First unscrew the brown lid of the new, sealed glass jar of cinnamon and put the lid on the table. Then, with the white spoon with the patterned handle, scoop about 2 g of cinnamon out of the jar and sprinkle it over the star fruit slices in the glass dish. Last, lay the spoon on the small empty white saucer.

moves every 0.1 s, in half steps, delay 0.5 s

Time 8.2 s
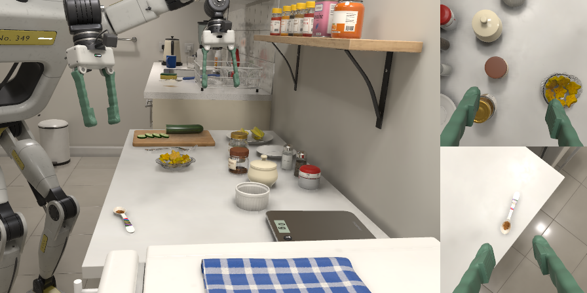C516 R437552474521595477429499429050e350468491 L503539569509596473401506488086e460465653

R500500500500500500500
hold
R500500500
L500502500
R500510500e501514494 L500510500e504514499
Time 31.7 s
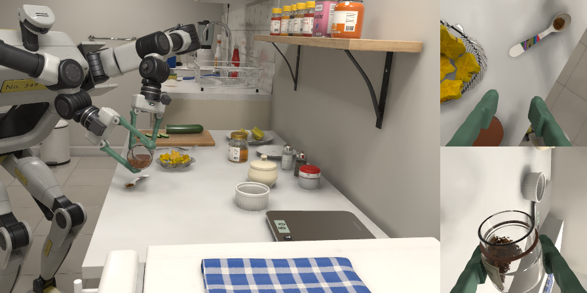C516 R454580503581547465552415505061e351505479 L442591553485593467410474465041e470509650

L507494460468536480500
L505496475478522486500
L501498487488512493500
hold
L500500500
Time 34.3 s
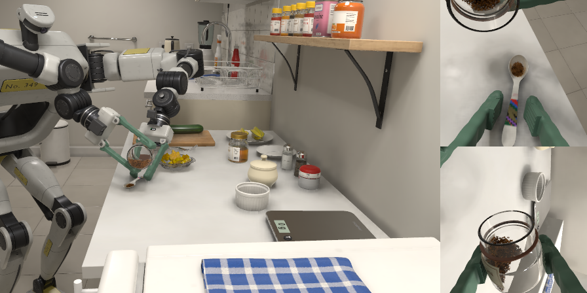C516 R454580503581547465552415505061e351505479 L446604530478575437405500533023e474529652

L500492500
L500480500
L500464500
L501450504502498499500
L504442517504490499500e494454513
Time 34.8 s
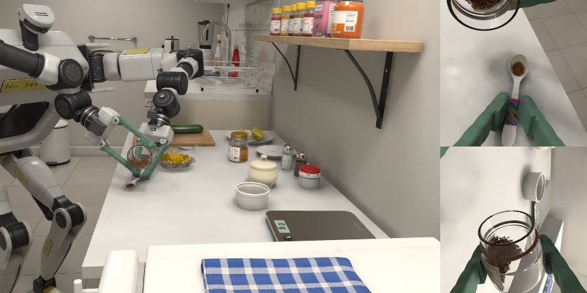C516 R454580503581547465552415505061e351505479 L446604531478575437406500533013e474529652

L508440533507484500500
L511440553509474499500
L515442567513468498500
L516446561513466498500
L514454546511470498500
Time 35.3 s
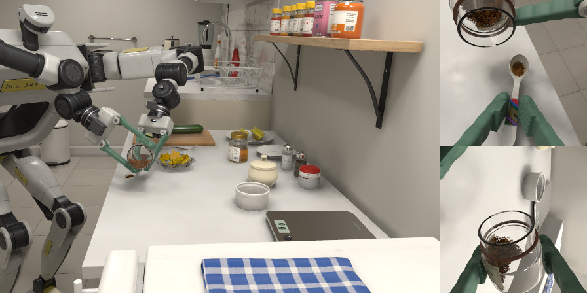C516 R454580503581547465552415505061e351505479 L446594532480575438405500530013e473522654

L511470517508478497500e497484495
L507484488504488499500
L503496465
L501496458
L500500467
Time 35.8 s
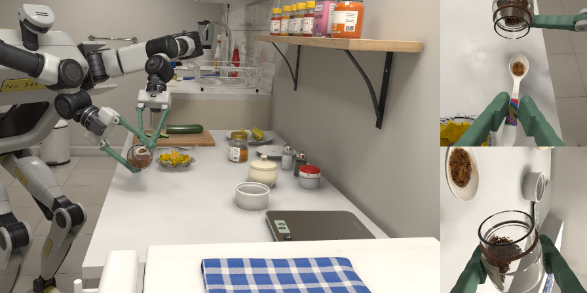C516 R454580503581547465552415505061e351505479 L449579546497581441400499504013e471510663

L500500478
R501500502 L502500489
hold
hold
hold
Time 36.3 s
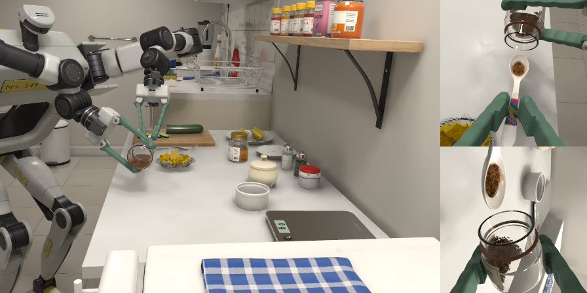C516 R454580503581547465552415505061e351505479 L450577540500582443400499499013e470509655

hold
R500500500 L501500490502500499500
L500502478504500499500
L500504467
R499500498 L501508461504500499500
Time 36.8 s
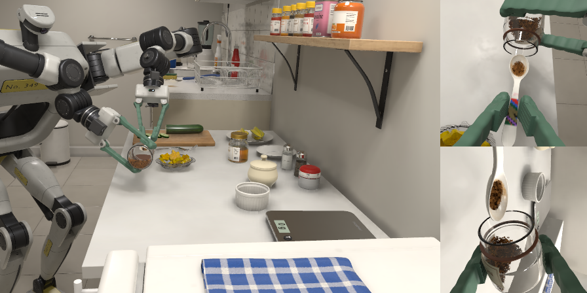C516 R454580503581547465552415505061e351506479 L451577538500582443400499499013e470509653

L501512461
L500512464
L501510468
R501498502 L502506470
L500504471
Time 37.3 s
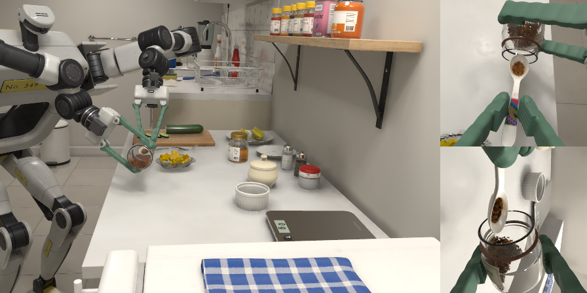C516 R454580503581547465552415505061e351506479 L451578532500584445400500499013e469508645

L500500474
L501498480496498501500
L500498486490500499500
L501500494483500499500
L499502503478500500500
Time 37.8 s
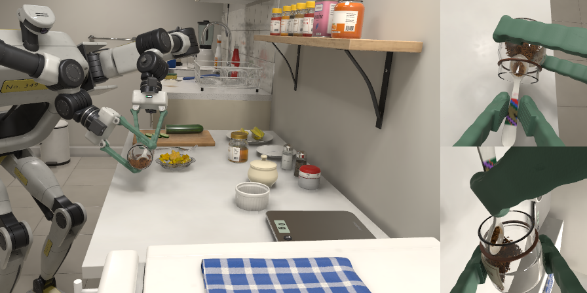C516 R454580503581547465552415505061e351506479 L451580523500584446400500499013e468509637

L499502510477500501500
L498504516478500500500
L499506520481500500500e514530553
L500506522483500499500e511526553
L500504526486500500500
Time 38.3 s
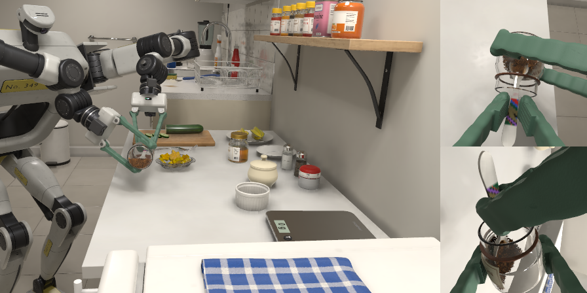C516 R454580503581547465552415505061e351506479 L451580520501578437400500498013e470514640

L500504529488500501500
L499502532491500501500
L499500534493502500500
L498500530
L498500523497500499500
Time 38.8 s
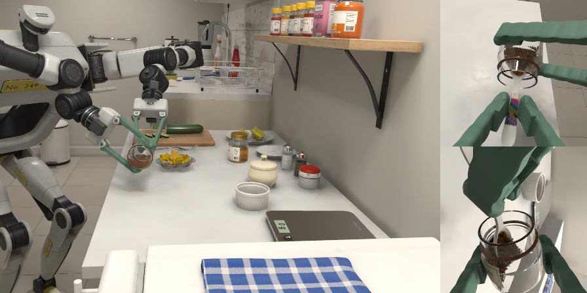C516 R455580503581547465552415505061e351506479 L451581526501567425400500498013e473522654

L501500512
hold
hold
L500500500
hold
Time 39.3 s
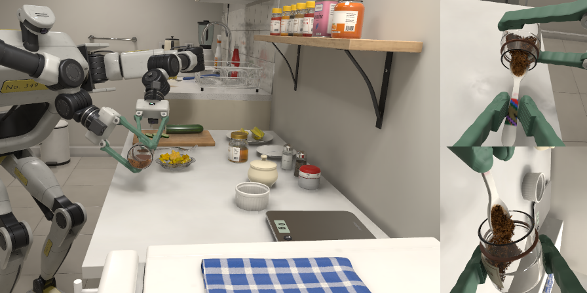C516 R454580503581547465552415505061e351506479 L451582533502562422400500498013e474526665

hold
hold
L501498497506500501500
L499494496513500501500
L500490493522500500500
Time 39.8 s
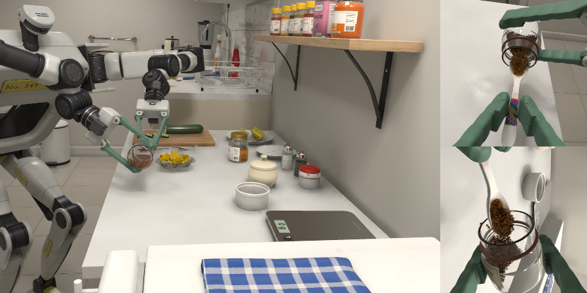C516 R454580503581547465552415505061e351506479 L451582534501562422400500498013e474526666

L500488493529500500500
L499486491532500501500
L499488491529500500500
L501494487523500499500
L501500483517500501500
L500506474510500501500e486482454
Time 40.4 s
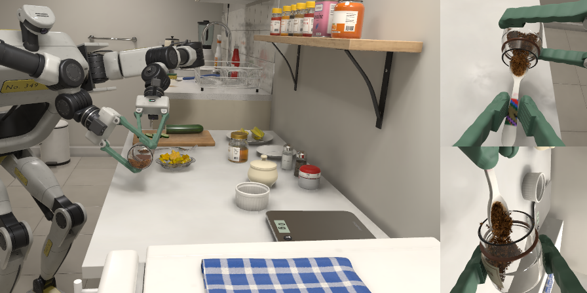C516 R455580503581547464552415505061e351506479 L451580533501572431400500498013e473518657

L501510468
L501508468
L501506473
L501500476497500499500
L500498478494500499500
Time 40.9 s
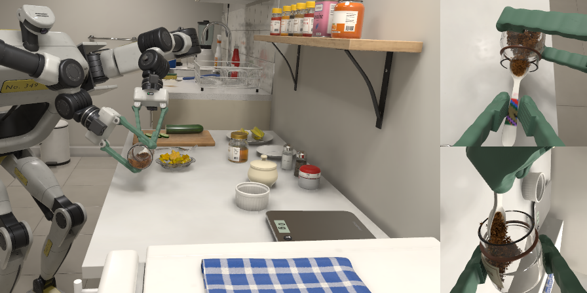C516 R454580503581547465552415505061e351506479 L451579529500584446400499498013e469509642

L498498487487500499500
L499500496480500499500
L502502506476500499500
L501502512476500499500
L499504517478500500500
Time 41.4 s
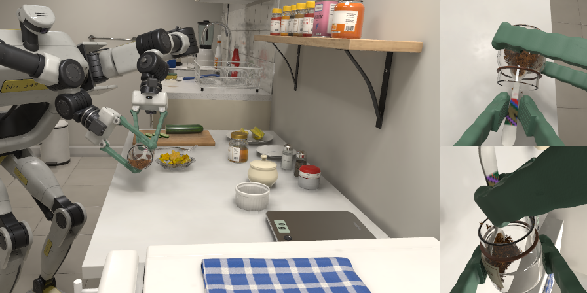C516 R454580503581547465552415505061e351506479 L451580521500583445400499499013e467509636

L498506523481500500500
L499506527484500501500
L500506529487500502500
L499502532488500501500
L499502534493500500500
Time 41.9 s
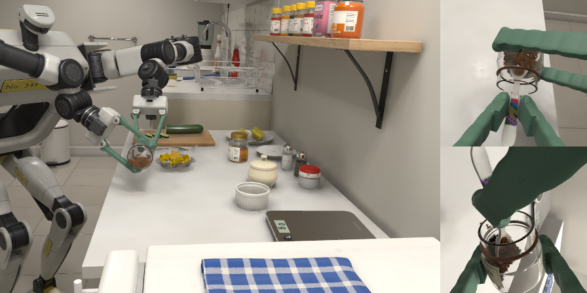C516 R454580503581547465552415505061e351506479 L451581523501571430400500498013e472518648

L499500532496500501500e499504539
L498500523
L499500513
L499500506500502500500
hold
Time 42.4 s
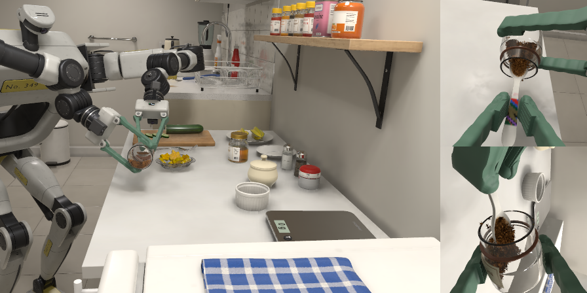C516 R455580503581547465552415505061e351506479 L451582531502563422400500498013e474525662

hold
hold
hold
L499498506
L500498514
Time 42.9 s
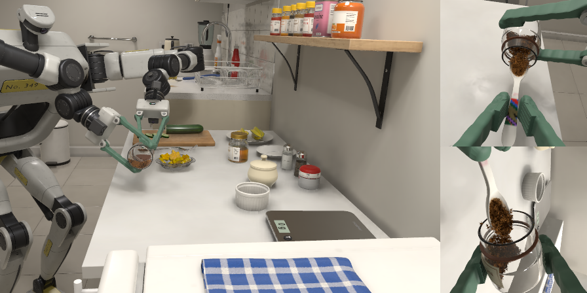C516 R455580503581547465552415505061e351506479 L451582534501562422400500499013e474525666

L500498526
L503500537
L505500544
L509502549503500501500
L514502553506502498500
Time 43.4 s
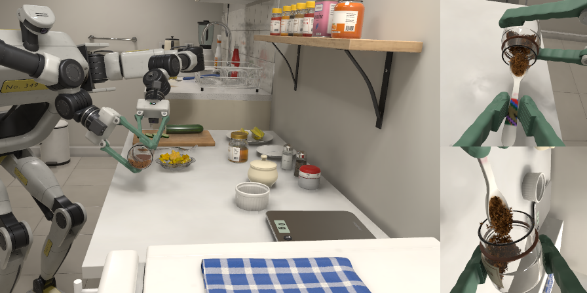C516 R455580503581547465552415505061e351506479 L451582536501562422400500499013e474525667

L519500554507502500500e488492551
L522500555507502500500e487492552
L522502555507502500500e485492550
R501500504506500498500 L522502555507502500500e485496546
R501500509511500495500 L522502555508502502500
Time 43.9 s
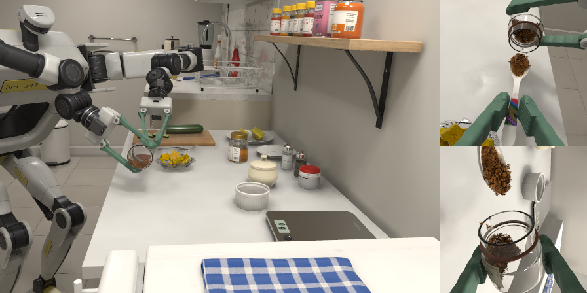C516 R454580503581547465552415505061e351506479 L453582547501564423400500499013e472526679

R503500515522498493500 L520500556507502500500
R504500521531496489500 L520500556507502500500
R505498526536496488500 L521502553509502499500
R504496528537496487500 L521502553510502501500
R504496528538498489500 L520500552508500502500
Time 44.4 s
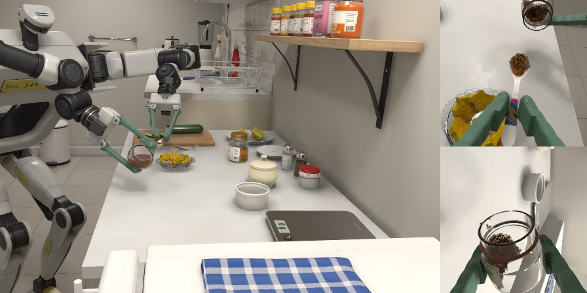C516 R455580504582547466551414502061e350506478 L459582562499568427400500501013e468525693

R506498527538498492500 L518498548508498504500
R506498527539496493500 L512496536509496511500
R506498527539496493500 L504494521511492517500
R503498527539496493500 L497490509514486522500
R503498527538496496500e478530481 L492488503515482526500
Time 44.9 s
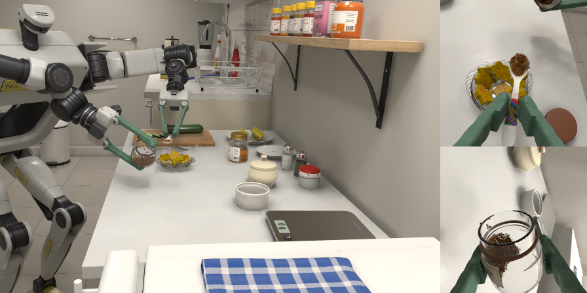C516 R456580510587547483542413475061e342514469 L464582577498573432400499502013e463527704

R503496527539496498500e480528484 L490486499514482529500
R505498526538496499500e483532485 L493488500514482529500
R506498527538496499500e484532487 L493488497512482528500
R503500527539496501500 L493490497512482528500e512496478
R503496527540496502500 L498488497510482529500
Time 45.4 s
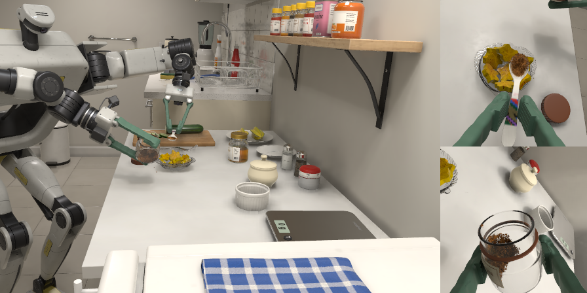C516 R457580518589546501539425447061e336523463 L465580582492579439402483491013e464524703

R504500528538496503500 L501490494510482529500
R506498527537496505500 L509490489508482531500
R503496527538494506500 L516490485508482531500
R503498527539494508500 L517490479505482530500
R505498526539494508500 L515490471504482528500
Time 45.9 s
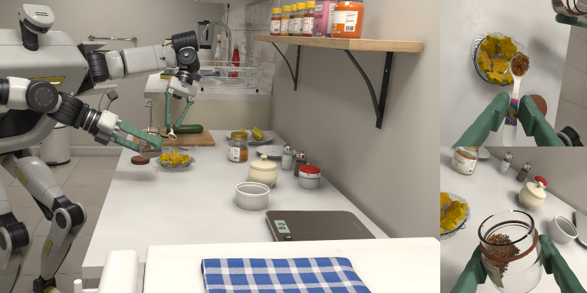C516 R458579525588543520542448425061e333531460 L463577582480581445413460472013e466522697

R505498526534494508500 L508492468503482529500
R504496524533496510500 L502492467503482529500
R502498521526496507500 L495492470501482531500
R500498514518496505500 L487492473498482530500
L480492480498482530500
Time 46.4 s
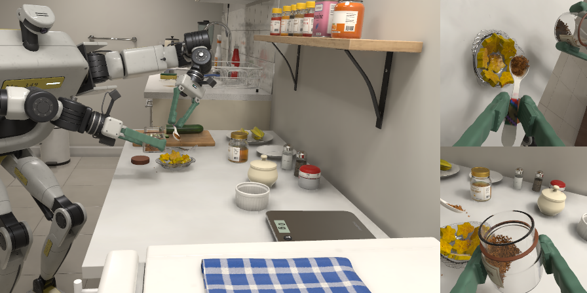C516 R460579532584538538548480415061e332539459 L466574577467577446433440456013e469522690

L475492488498482530500
L476494497497482531500
L477494505494482530500
L480496513494482530500
L484496520494482530500
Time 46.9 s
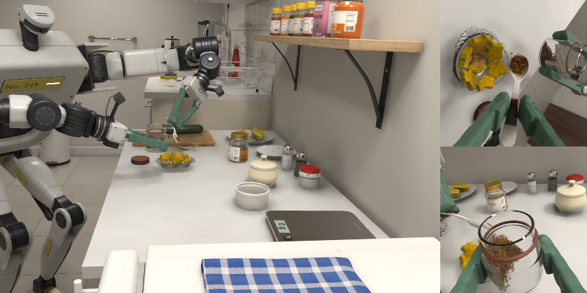C516 R460578536581534548551500414061e332544460 L464572569456567440460426447013e471527686

L492496524491482530500
L502496528491482530500
L512498528491482530500
L517498525488482529500
Re503492501 L522500519487482528500
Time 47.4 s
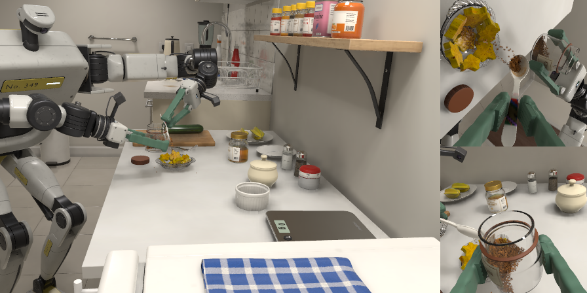C516 R460578536581534548551500414061e332544460 L459571571450551430491417445013e467536697

L528500513487482528500
L530502506487484528500
L530502502488484525500e486510519
L523502499489488519500
L513500498492492513500
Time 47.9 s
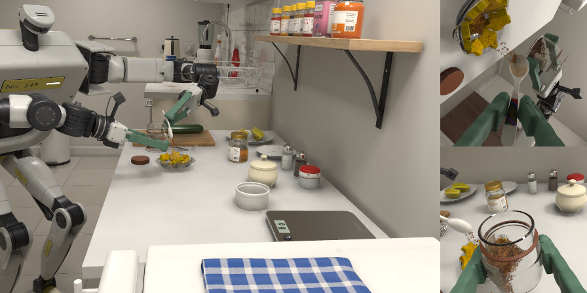C516 R460578536581534548551500414061e333543460 L462570578452531418522414454013e460543711

L506502498
hold
L500500500500498500500
hold
hold
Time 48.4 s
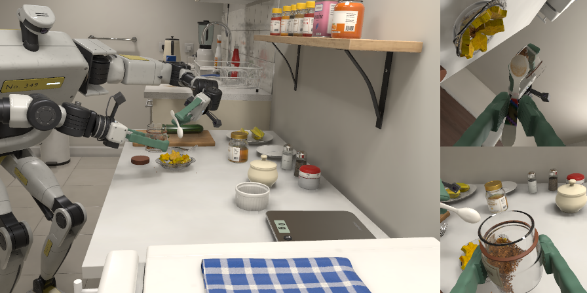C516 R460578536581534548551500414061e333543460 L468570578458514411544417466013e457546715

L507500500501498494500
L517498503502496489500
L530496509505494478500
L542498513506492470500
L550498515508492466500
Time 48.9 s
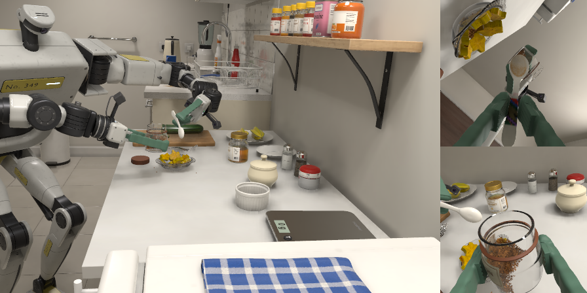C516 R460578536581534548551500414061e333543460 L468570578459514410545417467013e457546716

L552498513510492465500
L552496513512492463500
L552498516512492463500
L552496516513494462500
L553496515513496462500
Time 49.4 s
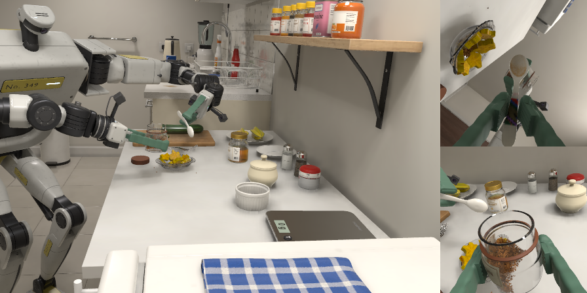C516 R460578536581534548551500414061e333543460 L477570581468525409528411465013e456543717

L552496513516496463500
L550498515517496465500
L552498516517498465500
L552498516517498465500
L552498516520500465500
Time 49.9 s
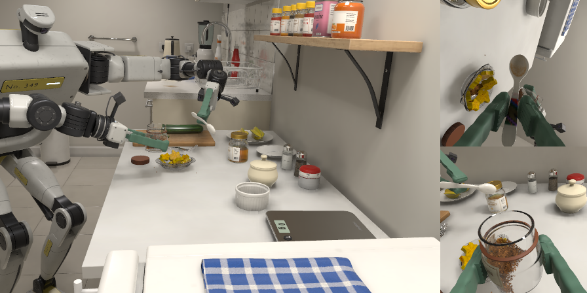C516 R460578536581534548551500414061e333543460 L491569585485543411500410457013e457539716

L553496515520500465500e513476480
L553496515521500467500
L552496516521502467500
L552496516522502468500
L552496516525502469500
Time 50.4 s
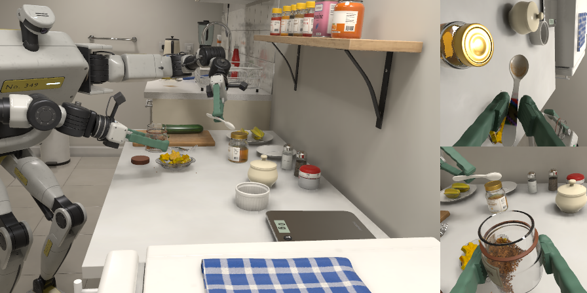C516 R460578536581534548551500414061e333543460 L505569589503558419473422443013e459536712

L552496516526502471500
L552496516526504471500
L552496516526504471500
L553496518529504471500
L553496518530504473500
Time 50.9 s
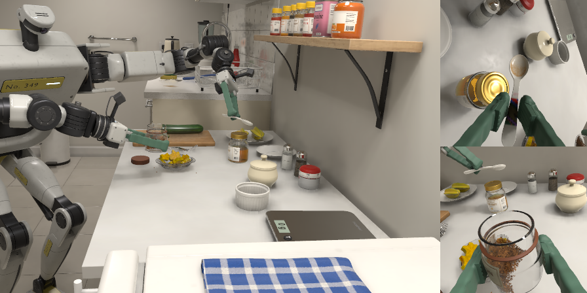C516 R460578536581534548551500414061e333543460 L519568593520570431451446431013e463530706

L552496516528504474500
L549508520526504478500
L549526523522504483500e505490482
L548552528514502488500
L546572534
